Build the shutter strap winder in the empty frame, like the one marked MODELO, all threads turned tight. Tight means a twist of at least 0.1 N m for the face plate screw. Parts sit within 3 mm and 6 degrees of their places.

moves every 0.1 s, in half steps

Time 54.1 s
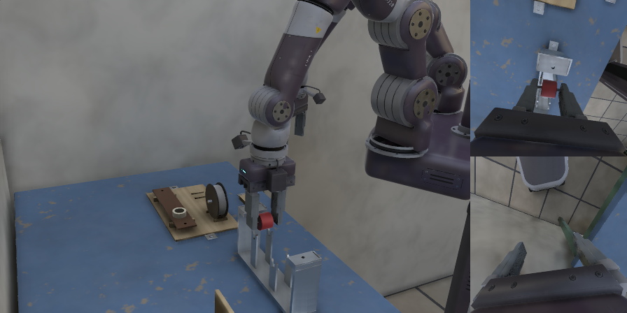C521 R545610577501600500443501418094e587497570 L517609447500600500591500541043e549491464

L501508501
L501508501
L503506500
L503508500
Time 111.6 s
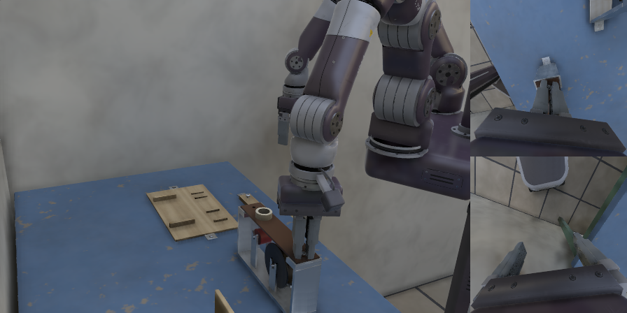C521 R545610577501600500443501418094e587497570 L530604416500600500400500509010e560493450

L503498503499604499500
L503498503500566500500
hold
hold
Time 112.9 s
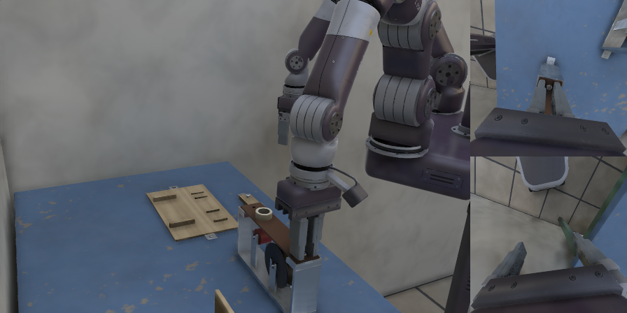C521 R545610577501600500443501418094e587497570 L531604416500600500416500445017e560493450

L501498501500390503500
L503498500500388503500
L503498500501388501500
L503498500501388501500
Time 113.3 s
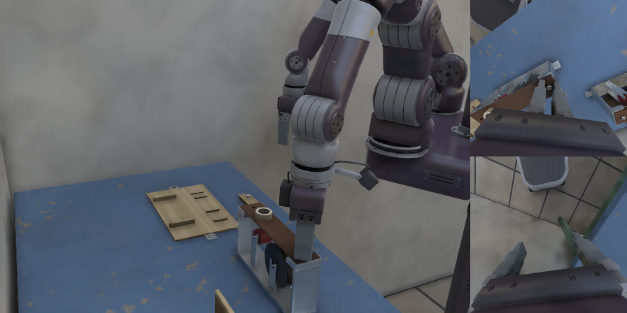C521 R545610577501600500443501418094e587497570 L531604416500600500485500401017e560493450

L501498501500390500500
L501498501501390501500
L501498501501388501500
L503498500501388501500
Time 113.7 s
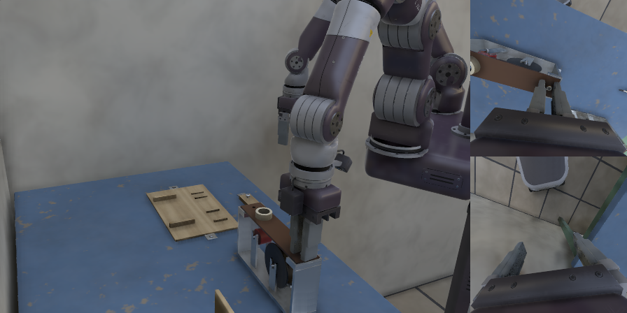C521 R545610577501600500443501418094e587497570 L530604416500600500563500422017e560493450

L503498500501388501500
L503498500499388501500
L501498501499388501500
L501498501501390501500
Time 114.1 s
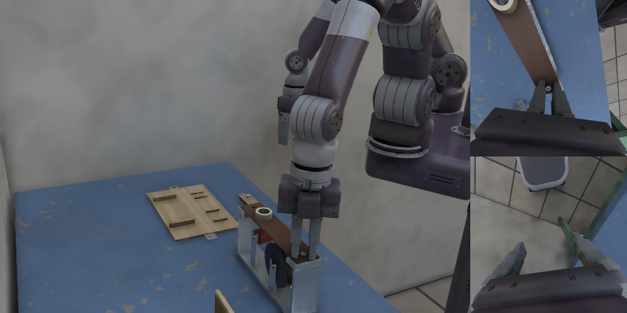C521 R545610577501600500443501418094e587497570 L530604416500600500600500494017e560493450

L501498501501388501500
L503498500500388503500
L503498500500388503500
L503496500501388501500
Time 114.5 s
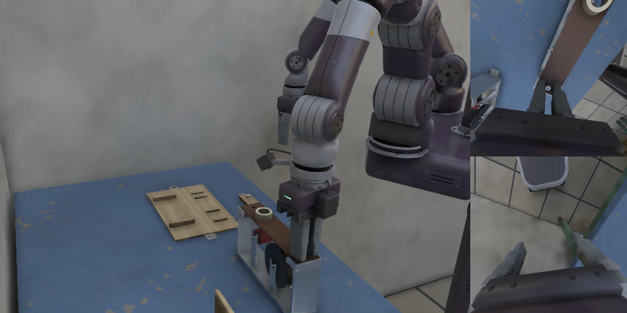C521 R545610577501600500443501418094e587497570 L531604416500600500571500570017e560493450

L501498501501388501500
L501498501500388500500
L501498501500390500500
L503500500499388501500
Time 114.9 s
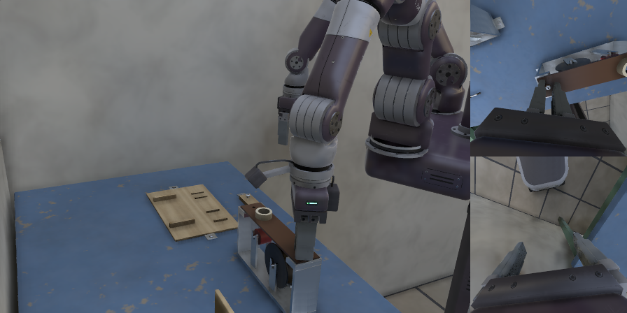C521 R545610577501600500443501418094e587497570 L530604416500600500496500600017e560493450

L503500500500388503500
L501500501500396503500
L501502501500434500500
L501504501
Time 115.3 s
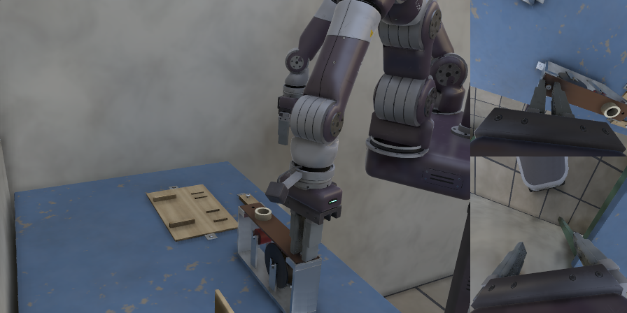C521 R545610577500600500443500418094e587497570 L531604416500600500440500580016e560493450

L501504501
hold
hold
L501504501499500501484
hold
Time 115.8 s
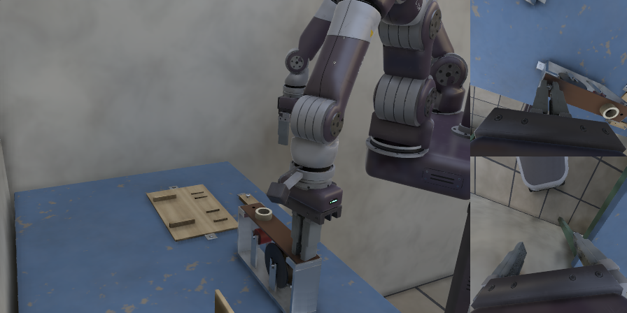C521 R545610577500600500443501418094e587497570 L531604416500600500439500579010e560493449

hold
hold
L501504501500528500500
L501504501500572500500
L501504501499602499500
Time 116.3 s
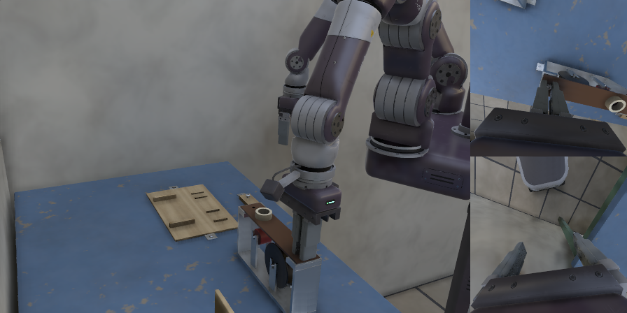C521 R545610577500600500443501418094e587497570 L531604416500600500459500591010e560493450

L500504503499612499500
L500504503499614499500
L500504503501616499500
L501504504501598499500
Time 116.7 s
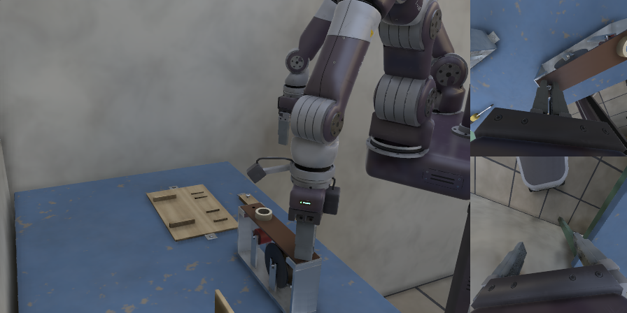C521 R545610577500600500443501418094e587497570 L531604416500600499530501595010e559493449

L501504504500568500500
L501504504500548500500
L501504504500542500500
L501504504500540500500
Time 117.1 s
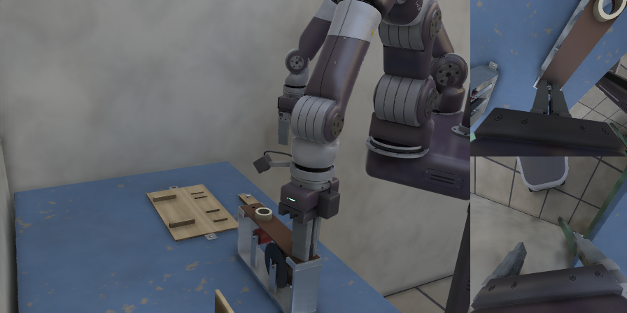C521 R545610577500600500443501418094e587497570 L531604415500600500573501569010e560493449

L501504504501538499500
L501504504501538499500
L501504504500540500500
L503504506500540500500
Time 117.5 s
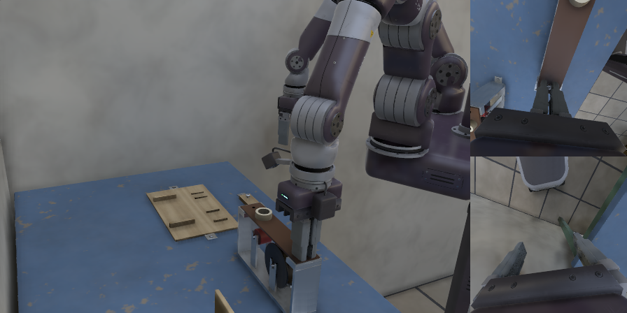C521 R545610577500600500443501418094e587497570 L531604415500600500589500546010e560493449

L503504506500540500500
L503504506500540500500
L503504506500540500500
L503504506500556497500
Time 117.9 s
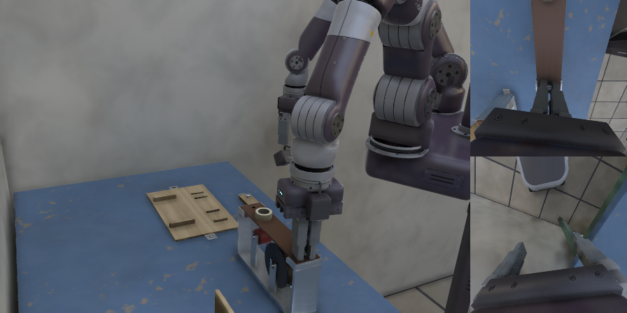C521 R545610577500600500443501418094e587497570 L530604415499600500597501523010e560493450

L503504506500586497500
L503504506501606499500
L504504504501614499500
L501498501500496500500
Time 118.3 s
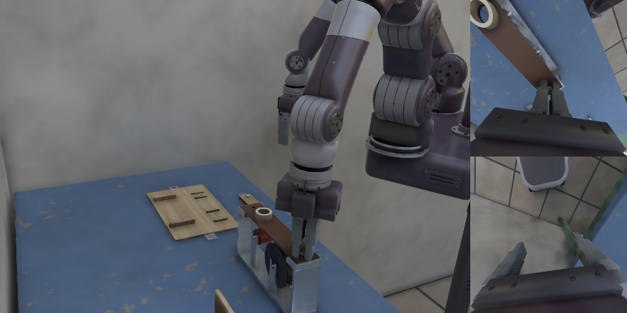C521 R545610577500600500443500418094e587497570 L531604416500600500588500452010e560493450

hold
hold
hold
hold
L501502499
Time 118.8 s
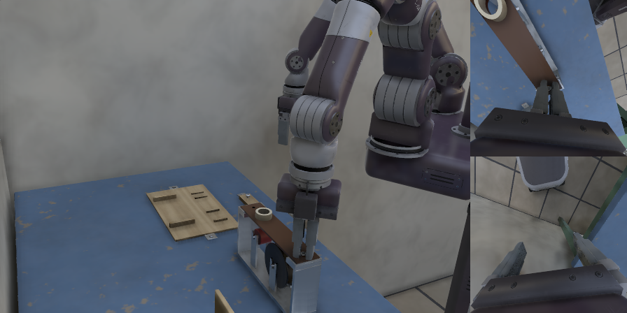C521 R545610577500600500443501418094e587497570 L531604416500600500596500472010e559493450

L501504499499506501500
L501504499500540500500
L501506499500580500500
L500506500499598499500
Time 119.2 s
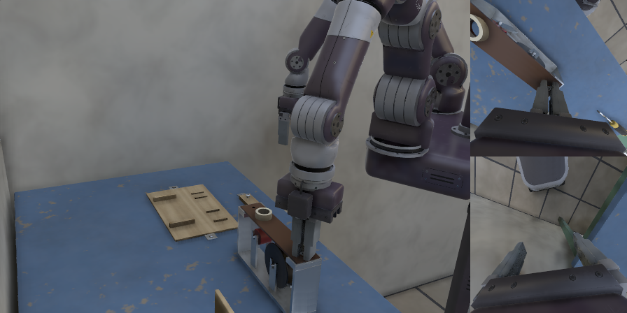C521 R545610577500600500443500418094e587497570 L531604416500600500579500438010e559493449

L500504500499602499500
L500506500499602499500
L500504500497602500500
L500504500497600500500
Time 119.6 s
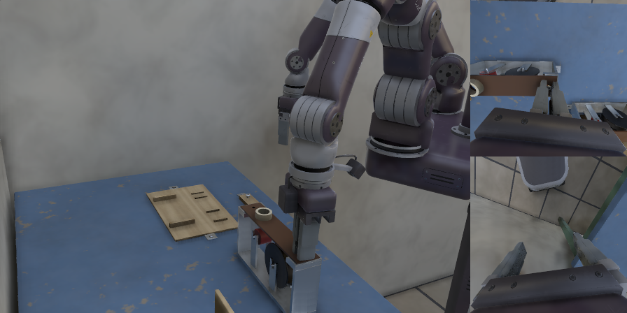C521 R545610577500600500443501418094e587497570 L530604416500600500525500403010e559493449

L501504501497602500500
L501506501499602499500
L503506500499602499500
L504506502500602500500
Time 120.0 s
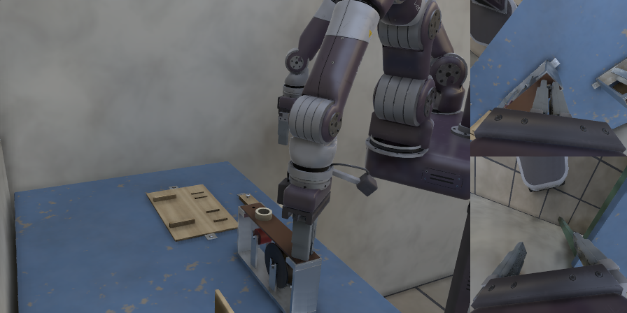C521 R545610577500600500443500418094e587497570 L530604416500600500445500416010e559493449

L504506499499602499500
L504504499499602499500
L504504499497602500500
L503504500497602500500
